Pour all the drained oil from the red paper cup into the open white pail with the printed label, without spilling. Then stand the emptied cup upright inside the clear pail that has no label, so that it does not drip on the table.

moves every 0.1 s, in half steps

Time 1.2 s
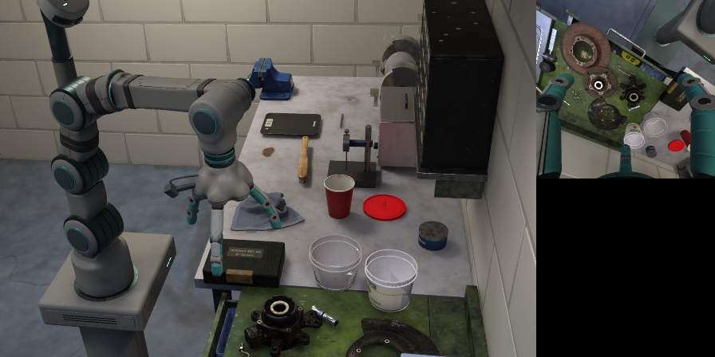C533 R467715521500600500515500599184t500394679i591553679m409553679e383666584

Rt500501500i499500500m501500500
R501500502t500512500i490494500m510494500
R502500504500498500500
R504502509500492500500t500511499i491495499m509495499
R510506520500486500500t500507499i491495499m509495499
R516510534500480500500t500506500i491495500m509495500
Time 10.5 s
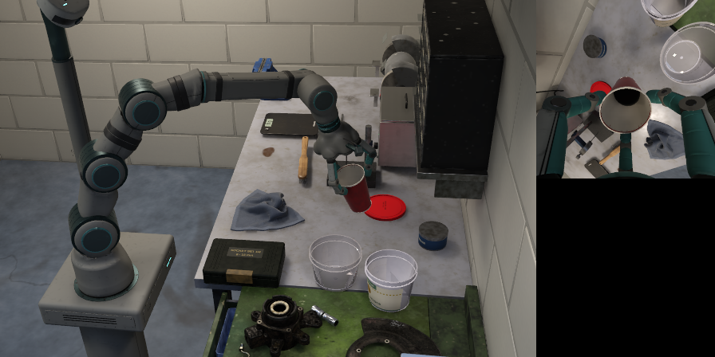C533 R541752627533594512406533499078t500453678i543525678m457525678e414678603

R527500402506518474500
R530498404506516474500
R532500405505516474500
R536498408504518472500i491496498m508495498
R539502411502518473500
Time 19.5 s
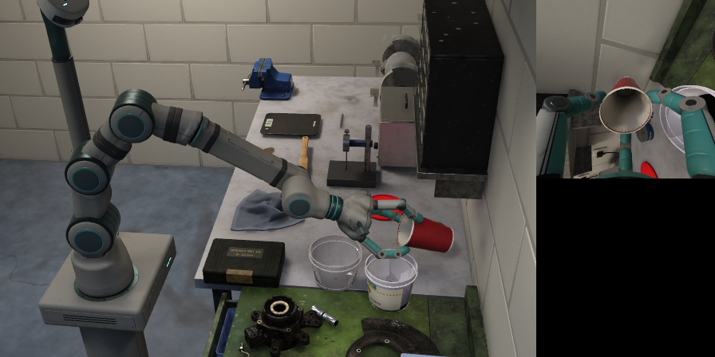C533 R570754573592540500461587530077t500453678i543525678m458524678e412678589

R500480504498500538500
R489482509498498538500
R477482514501498539500
R470484521501496539500
R463486526498496538500
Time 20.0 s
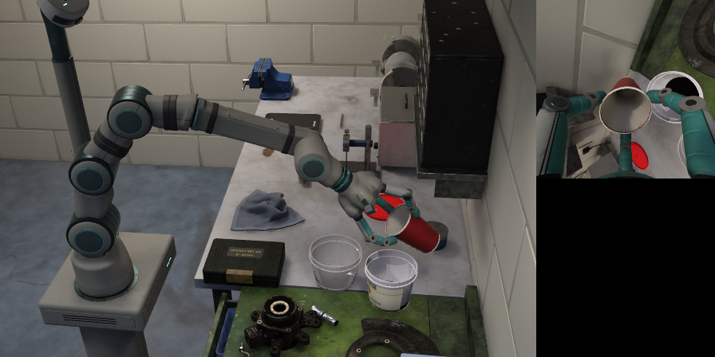C533 R565750576572569502433569528077t500453678i543525678m458524678e411676590

R456490529498496538500
R450492531501496539500
R446494533499494539500
R445498534498494538500
R442502532498494538500m508497498
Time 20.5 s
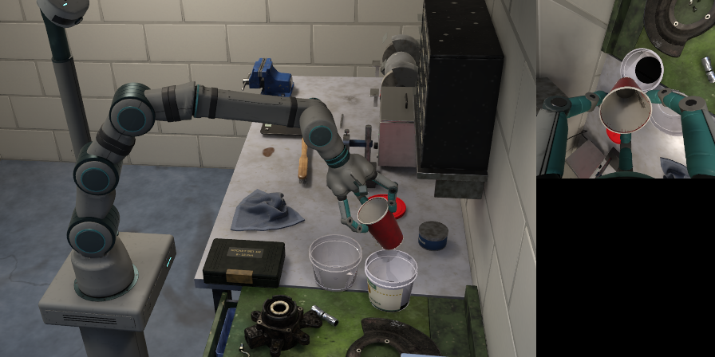C533 R549749585545589503413543523077t500453678i543525678m458524678e411675592

R442506532498494538500
R443510530496494538500
R446514526496494538500
R452516524498494538500
R458518519497496534500
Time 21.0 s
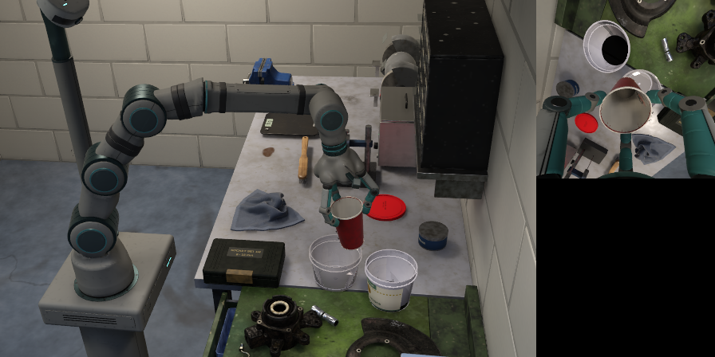C533 R535752592516599502403515517077t500453678i543525678m458525678e417678594

R466518516497496529500
R477514512498496520500
R485510506500498511500
R493504503
hold
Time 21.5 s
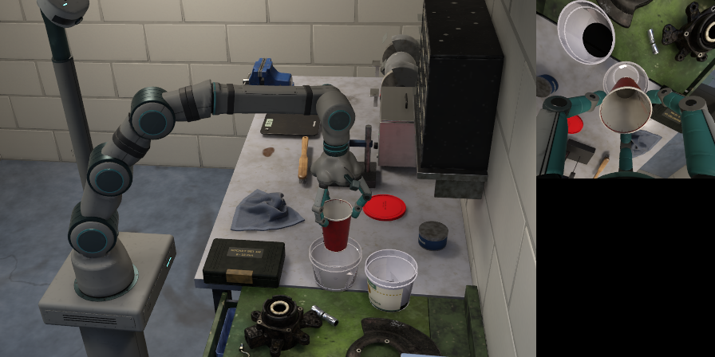C533 R528755594500600500401500515077t500453678i543525678m458525678e421680596

hold
hold
hold
R500502500
hold
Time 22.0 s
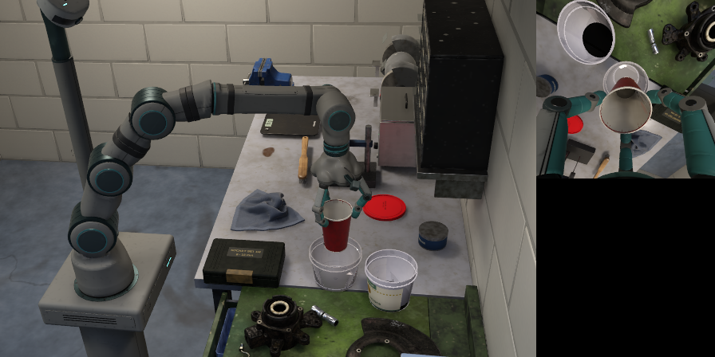C533 R529755594500600500401500515077t500453678i543525678m458525678e421680596

hold
hold
hold
R499502498
R499512498
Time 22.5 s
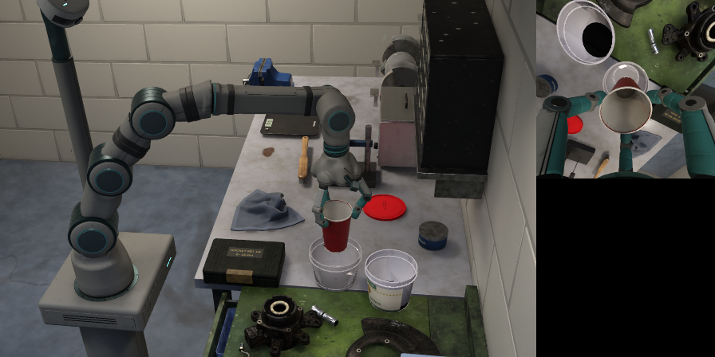C533 R528756594500600500401500515077t500453678i543525678m458525678e421680596

R500526500
R500542500
R500552500
R500558500
R500560500
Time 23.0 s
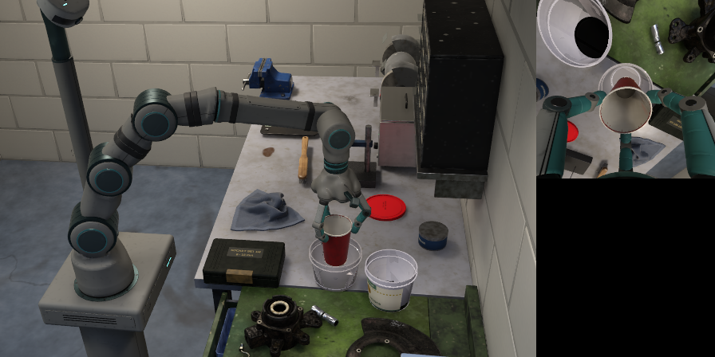C533 R528769594500600500401500515077t500453678i543525678m458525678e422682596

R499558498
R499554498
R498546501t500506499m507496499
R498538501
R500526500
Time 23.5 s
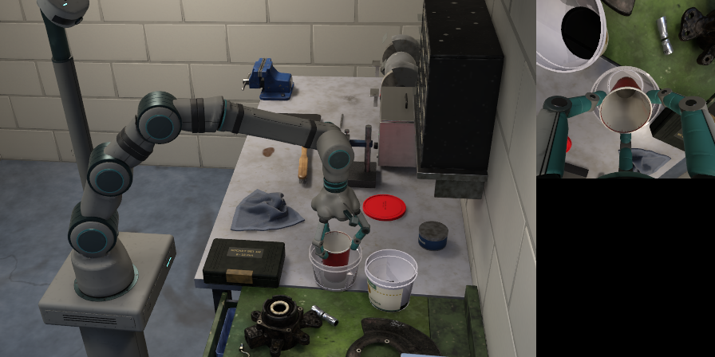C533 R528782594500600500401500515077t500453679i542525678m458525678e425684596

R500518500
R500508500
R500502500
hold
hold
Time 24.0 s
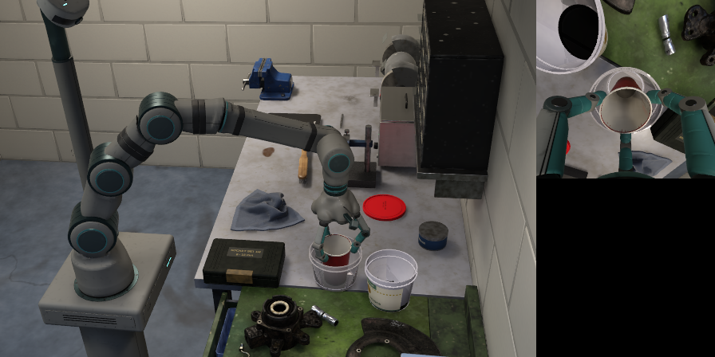C533 R528784594500600500401500515077t500453679i542525678m458525678e425684596

Rt500504499i494497499m506497499
Rt500501500i498499500m502499500
Rt500499500i501501500m499501500
Rt500496500i503502500m497502500
Rt500493500i505503500m495503500
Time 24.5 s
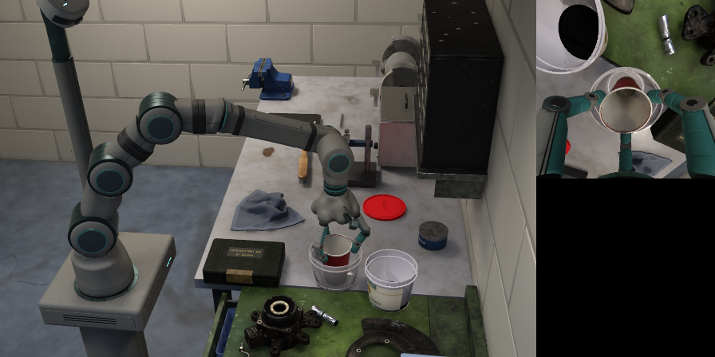C533 R528784594500600500401500515081t500451679i544526679m456526679e425684596

Rt500491500i507503500m493503500
Rt500494500i504501500m496502500
hold
R500496500
R500482500
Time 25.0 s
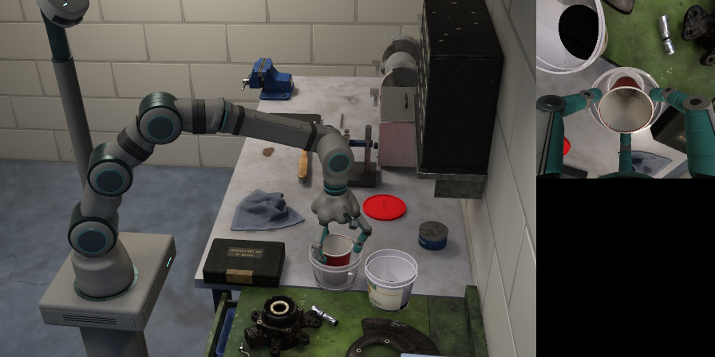C533 R528783594500600500401500515094t500443679i549528679m451528679e425684596

R500462500
R500442500
R497428499
R488420498
R475420497
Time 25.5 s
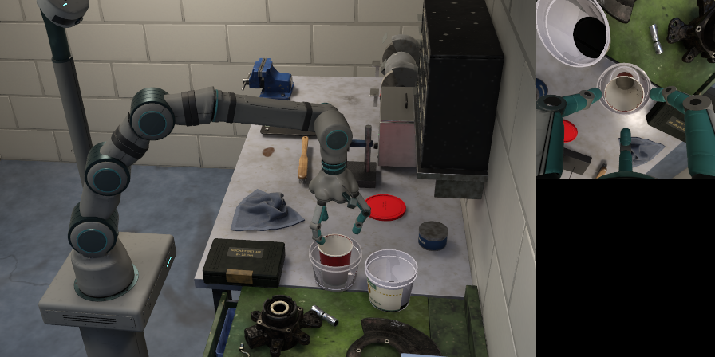C533 R527765594501600500401501515094t500443679i549528679m451528679e421681596

R464426495
R456436494
R461456494
R472472496499500503500
R486488497
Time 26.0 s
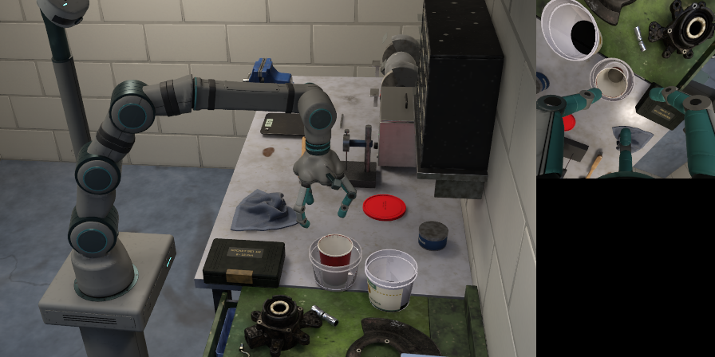C533 R518753593501600500401500515094t500443679i549528679m451528679e411675594

hold
hold
hold
hold
hold
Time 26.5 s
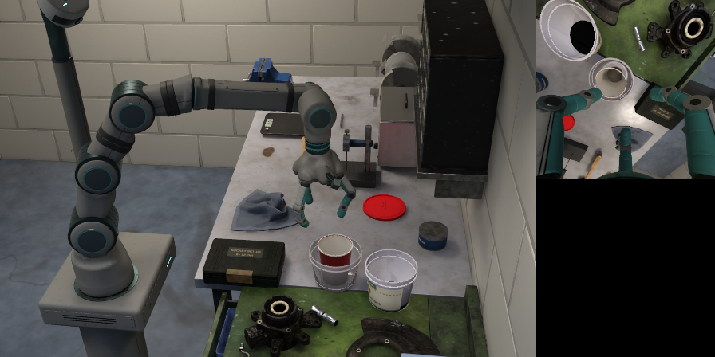C533 R517752592500600500401500515094t500443679i549528679m451528679e410675594

hold
hold
hold
hold
hold
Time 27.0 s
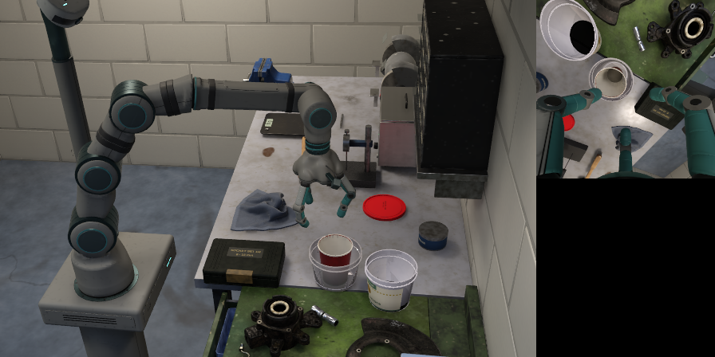C533 R517752592500600500401500515094t500443679i549528679m451528679e410675594

hold
hold
hold
hold
hold
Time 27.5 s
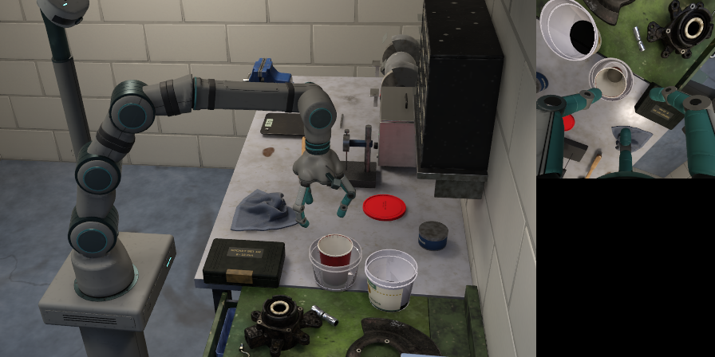C533 R517752592500600500401500515094t500443679i549528679m451528679e410675594

done
